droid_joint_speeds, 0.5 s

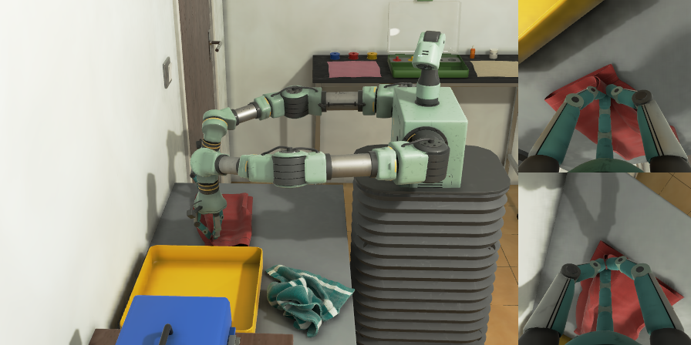R joints 89 10 -99 42 -116 85 8, 716 -129 844, 23 0 -97, -97 0 -23, 2, tips 0 -6 146, 8 6 146, -9 7 146. L joints 93 15 -107 52 -106 95 8, 641 154 837, -2 0 -100, 100 3 -2, 0, tips 0 10 147, 3 -4 147, -7 -4 146. Torso joints 295. Base. Camera 342 1838 1891, 8 -89 -45, -100 -8 -2

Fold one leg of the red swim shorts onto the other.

[-0.05, -0.08, 0.01, -0.18, 0.00, -0.08, -0.06, 0.75, 0.000, 0.000, 0.000, 0.000, 0.000, 0.000, 0.000, 0.000, 0.000, -0.04, -0.07, -0.01, -0.18, 0.03, 0.03, -0.13, 0.72, 0.000, 0.000, 0.000, 0.000, 0.000, 0.000, 0.000, 0.000, 0.000, 0.000, 0.000, 0.000, 0.000]
